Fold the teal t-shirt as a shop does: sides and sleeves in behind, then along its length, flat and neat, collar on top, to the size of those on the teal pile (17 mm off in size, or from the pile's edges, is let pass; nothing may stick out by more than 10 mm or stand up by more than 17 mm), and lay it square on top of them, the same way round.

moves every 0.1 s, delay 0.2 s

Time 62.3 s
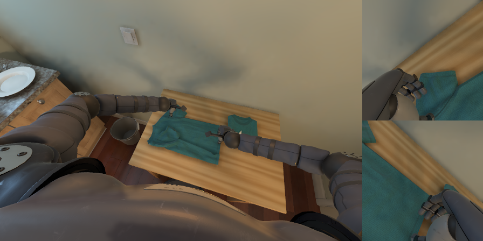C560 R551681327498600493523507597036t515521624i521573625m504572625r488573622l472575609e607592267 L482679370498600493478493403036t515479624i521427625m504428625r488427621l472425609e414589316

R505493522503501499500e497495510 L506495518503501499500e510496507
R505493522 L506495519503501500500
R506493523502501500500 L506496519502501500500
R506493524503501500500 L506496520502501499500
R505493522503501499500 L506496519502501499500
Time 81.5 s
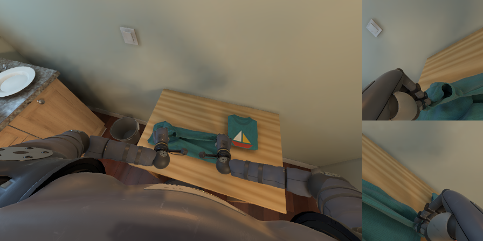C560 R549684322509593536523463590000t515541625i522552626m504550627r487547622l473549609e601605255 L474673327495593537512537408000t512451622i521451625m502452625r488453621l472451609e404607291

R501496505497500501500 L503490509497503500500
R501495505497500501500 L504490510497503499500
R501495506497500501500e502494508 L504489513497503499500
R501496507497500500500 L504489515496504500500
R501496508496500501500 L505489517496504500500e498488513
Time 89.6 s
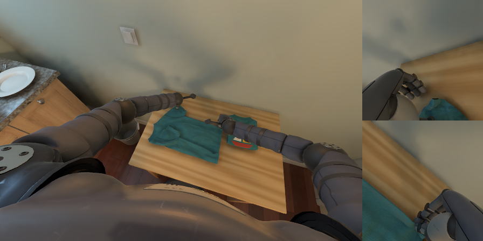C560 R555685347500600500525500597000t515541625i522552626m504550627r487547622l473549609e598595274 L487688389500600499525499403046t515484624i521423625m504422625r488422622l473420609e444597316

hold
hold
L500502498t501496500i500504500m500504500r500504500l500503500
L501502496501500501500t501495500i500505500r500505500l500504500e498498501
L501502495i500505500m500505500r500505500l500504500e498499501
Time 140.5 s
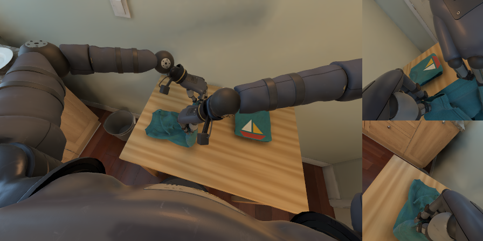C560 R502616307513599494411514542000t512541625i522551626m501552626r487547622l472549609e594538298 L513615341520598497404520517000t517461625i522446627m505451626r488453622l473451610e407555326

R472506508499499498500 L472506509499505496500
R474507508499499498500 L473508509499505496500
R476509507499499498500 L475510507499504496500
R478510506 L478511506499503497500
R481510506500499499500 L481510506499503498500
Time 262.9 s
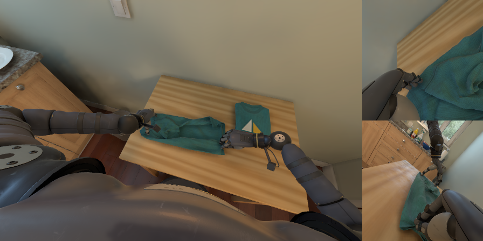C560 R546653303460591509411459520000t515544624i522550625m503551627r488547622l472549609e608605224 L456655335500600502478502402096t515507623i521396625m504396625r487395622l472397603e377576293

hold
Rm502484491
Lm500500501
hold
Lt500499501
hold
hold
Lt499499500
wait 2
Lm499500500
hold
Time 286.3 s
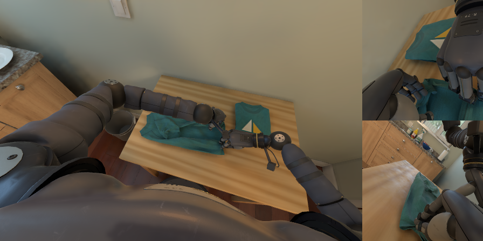C560 R546653303460591509411459520000t515544624i522550625m504551627r488547622l472549609e608605224 L537646327499600500422499438030t515476624i521431625m504430625r488431622l473428610e438583325

L504492504499519501500
L504493504499519501500
L505494504500518501500e507480507
L506495504500517501500e508481506
L505496504500517501500e510484505
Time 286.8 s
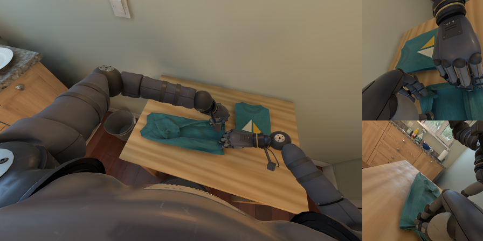C560 R546653303460591509411459520000t515544624i522550625m504551627r488547622l472549609e609605224 L538642329497600500404497472030t515476624i521431625m504430625r488431622l473428610e439573329

L505496505499516500500e508489503
L505497505499514500500e509493502
L505497504500513500500
L505498503500512501500
L504498503500510501500
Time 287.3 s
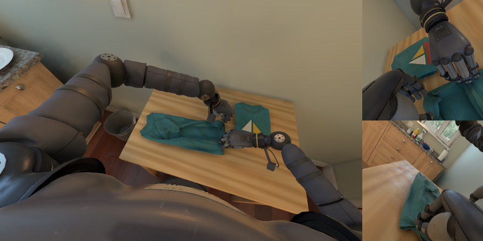C560 R546653303460591509411459520000t515544624i522550625m504551627r488547622l472549609e608605224 L541640332496600500400496501030t515476624i521431625m504430625r488431622l473428610e444566331

L503499502500508501500
L502500501500505500500
hold
hold
hold
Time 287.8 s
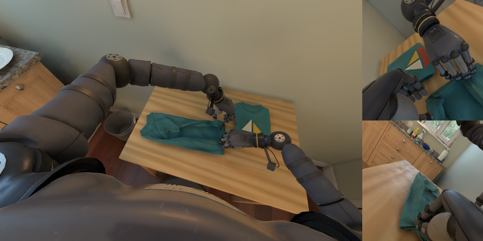C560 R546653303460591509411459520000t515544624i522550625m504551627r488547622l472549609e608605224 L543639333495600501402495518030t515476624i521431625m504430625r488431622l473428610e447566331

L500500499500497499500
L500500498500495499500
L500501497500494499500
L500501496500492498500
L500502495500491497500
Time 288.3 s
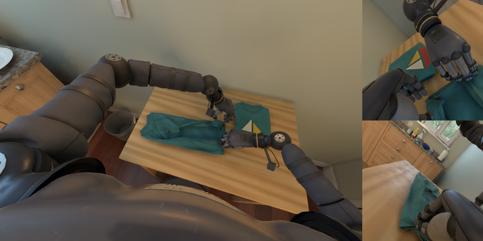C560 R546653303460591509411459520000t515544624i522550625m504551627r488547622l472549609e609605224 L544639333496600501401496514030t515476624i521431625m504430625r488431622l473428610e446566331

L500503494500490497500
L500504495500489497500
L500505496500489497500e494506498
L500506496500489497500e495509497
L500507496501488496500e494515495
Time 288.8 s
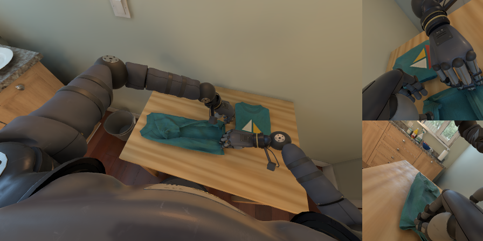C560 R546653303460591509411459520000t515544624i522550625m504551627r488547622l472549609e609605224 L544640330500600501400500498030t515476624i521431625m504430625r488431622l473428610e444567331

L500508498501488496500
L500508499500489497500
L500510499500492498500
L500512499
L500515500
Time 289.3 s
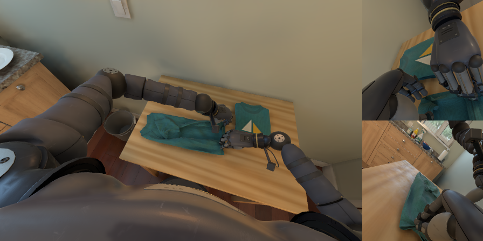C560 R546653303460591509411459520000t515544624i522550625m504551627r488547622l472549609e608605224 L544645329507600502403507475030t515476624i521431625m504430625r488431622l473428610e440576328

L500516500500500500500
L500515500
L500512499
L500507500
hold
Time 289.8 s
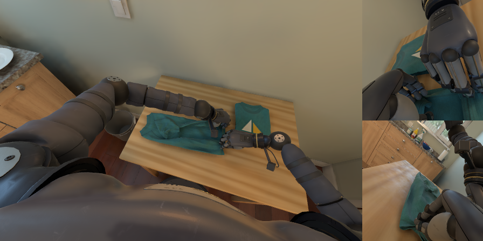C560 R546653303460591509411459520000t515544624i522550625m504551627r488547622l472549609e608605224 L544653329507600502404507474030t515476624i521431625m504430625r488431622l473428610e441582326

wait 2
L501500500t500495500i500505500m500504501r500506500l500505500
L502500501500500499500
L502500501t500495500i500506500m500505500r500506500l500505500
L502500501501500498500t500496500i500506500m500506500r500506500l500506500
L502500500501500497500t500496500i500506500m500506500r500506500l500506500
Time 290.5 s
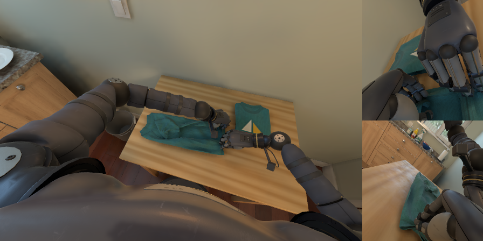C560 R546653303460591509411459520000t515544624i522550625m504551627r488547622l472549609e608605224 L545654329508600502404508474023t515472624i521434626m504433626r488435622l473432610e441583325

L502500500501500497500t500496500i500506500m500505500r500506500l500506500
L502500501501500497500t500496500i500506500m500506500r500506499l500506500
L502500501501500496500t500496500i500506500m500506500r500506499l500506500
L501500501501500496500t500495500i500506500m500506500r500506500l500506500
L500500500501500497500t500495500i500507499m500506499l500506499
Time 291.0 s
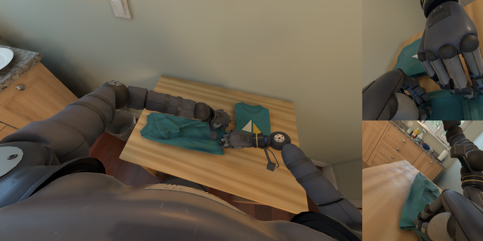C560 R546653303460591509411459520000t515544624i522550625m504551627r488547622l472549609e608605224 L546654329512599504404513474009t515466624i521443626m504442626r488444622l472441610e440585324

Lt500495500i500507498m500506499r500505500l500506499
L500500499500500499500t500494499m500506499
Lt501490497i499507498m500503499
Lt503474489i498515494m500507496
Lt505460479i497523488m501511493
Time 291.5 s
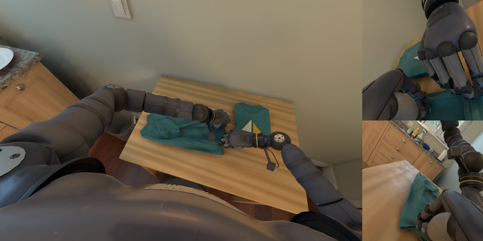C560 R546653303460591509411459520000t515544624i522550625m504551627r488547622l472549609e608605224 L547654329517598505405517474000t515464625i522449626m504449626r488452622l472451609e439587323

Lt506456475i494524487m501513492
Lt506464478i495517490m501513493
Li497518490
Lt506467479
L499499500m499516492
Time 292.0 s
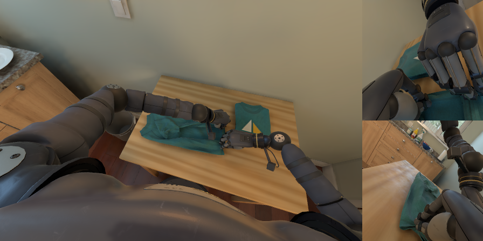C560 R546653303460591509411459520000t515544624i522550625m504551627r488547622l472549609e608605224 L547654329517598505405518474000t514453622i522455624m506446627r488453622l472451609e438587323

L500497500500500502500i497520489
L500495500499501503500
L501494499499502504500t509468480
L501494499499502505500
L502494499499502505500
L501495500498502505500m505516492e511483508
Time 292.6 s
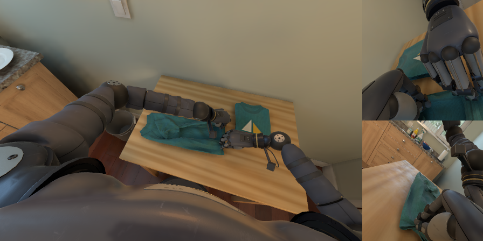C560 R546653303460591509411459520000t515544624i522550625m504551627r488547622l472549609e608605224 L546652329513599504404514475000t511451621i521456623m501447627r488453622l472451609e440584324

L502496499498502506500
L503497499499503506500
L503498498499503506500
L503499497499504505500
L503502496499504504500
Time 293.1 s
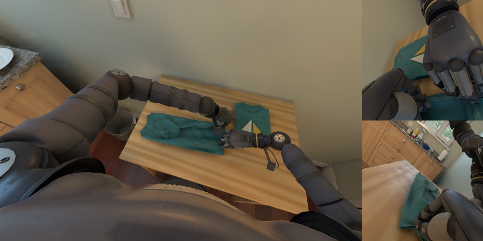C560 R546653303460591509411459520000t515544624i522550625m504551627r488547622l472549609e608605224 L547650329503600501402503479000t512451621i521456623m501447627r488453622l472451609e446576328

L503504495499505503500
L503505494500505503500
L503504494500504503500
L502504495500503502500
L502504496500502502500
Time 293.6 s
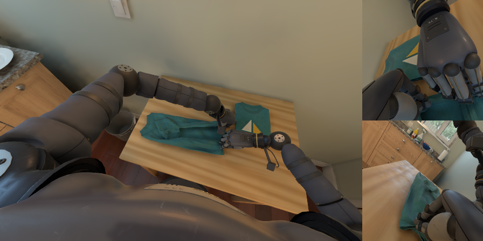C560 R546653303460591509411459520000t515544624i522550625m504551627r488547622l472549609e608605224 L549651326496600500401496487000t512451621i521456623m501447627r488453622l472451609e452573329

hold
hold
hold
hold
hold
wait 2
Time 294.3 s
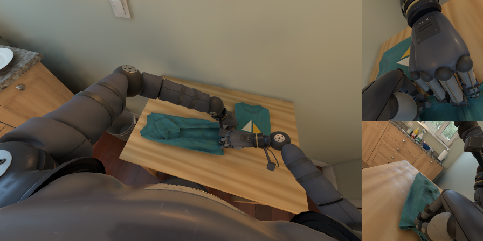C560 R546653303460591509411459520000t515544624i522550625m504551627r488547622l472549609e608605224 L549653325493600500401493490000t512451621i521456623m501447627r488453622l472451609e454573328

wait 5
L500500499
L500501498500499500500
L500502496
L500502495500498500500
L500501496
L500501497500499500500
hold
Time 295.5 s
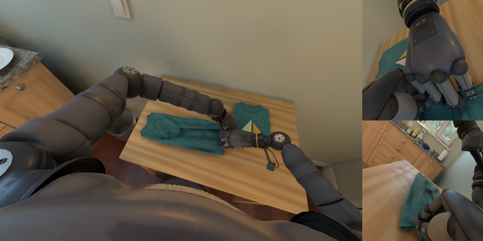C560 R546653303460591509411459520000t515544624i522550625m504551627r488547622l472549609e608605224 L549653323493600500401493488000t512451621i521456623m501447627r488453622l472451609e454574328

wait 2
Lt508471483i498516491m504514492r500499500l500499501
Lt506489494i500501498m503504495r499491501l498492502
Lt504517503i501480503m502488499r499482501l499482501
L499500500t504529504i502471503m503478501r500476500l501476500
Lt503535504i501476501m503482498r501485500l502483499
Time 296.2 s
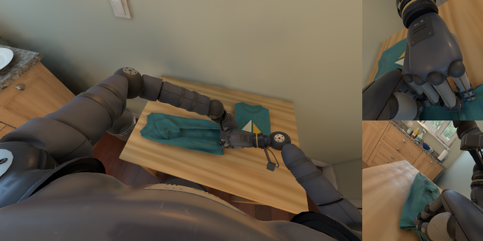C560 R546653303460591509411459520000t515544624i522550625m504551627r488547622l472549609e608605224 L549654323493600500401493487000t512450620i521453624m501445626r487448622l471446610e454575328

L499499501500501500500t501519501i499487499m502490498r501490499l501491499
Lt500506500m501498499l501496499
Li499498500
L500499500500502499500t500499500
L500497501500503499500
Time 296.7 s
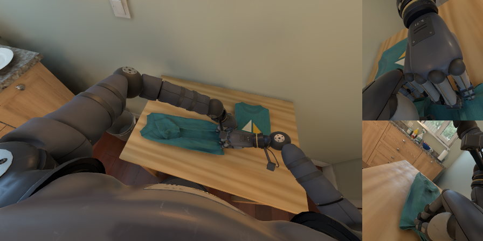C560 R546653303460591509411459520000t515544624i522550625m504551627r488547622l472549609e608605224 L549653323493600500401493488041t515482624i521426625m504425625r488426621l472424609e454574328

L500493501500504499500
L500489502500504500500e501489504
L501486502500505500500e501486505
L501485502500505499500e500488504
L500488503500505499500
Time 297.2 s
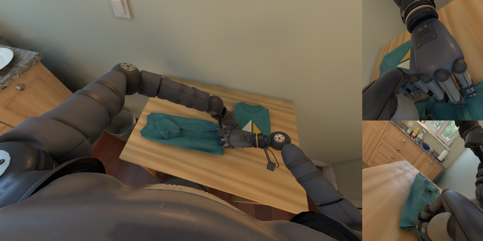C560 R546653303460591509411459520000t515544624i522550625m504551627r488547622l472549609e608605224 L549650324494600500400494495041t515481624i521426625m504425625r488426621l473423609e454572329

L500490504500506499500
L501493505500507500500
L502495507500508500500
L502496508499509500500
L502496509499509500500
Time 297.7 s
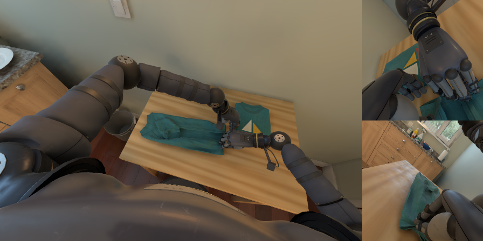C560 R546653303460591509411459520000t515544624i522550625m504551627r488547622l472549609e609605224 L550644326495600501400495506041t515481624i521426625m504425625r488426621l473423609e454567330

L502497510500508500500
L502498510500507500500
L501499507500505500500e504499500
Le503496501
hold
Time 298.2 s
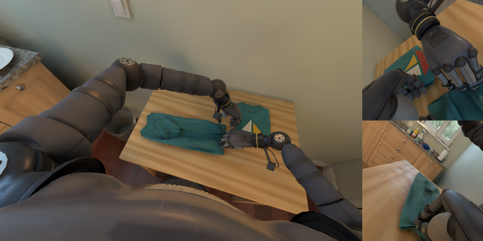C560 R546653303460591509411459520000t515544624i522550625m504551627r488547622l472549609e608605224 L551643331495600501402495521041t515481624i521426625m504425625r488426621l473423609e455568330

L500500499
hold
hold
L500503499
L500506499
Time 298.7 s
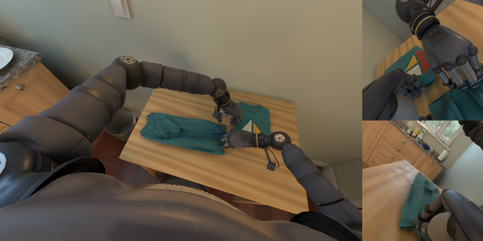C560 R546653303460591509411459520000t515544624i522550625m504551627r488547622l472549609e609605224 L551643331495600501403495522041t515481624i521426625m504425625r488426621l473423609e456567330

L501509499
L501510499
L501511498
L501512498
L501513499500500499500
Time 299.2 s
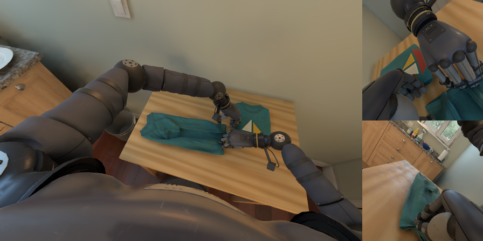C560 R546653303460591509411459520000t515544624i522550625m504551627r488547622l472549609e608605224 L551647330495600501403495522041t515481624i521426625m504425625r488426621l473423609e457569329

L501513499
L501512498
L500510498
L500509498
L501507499
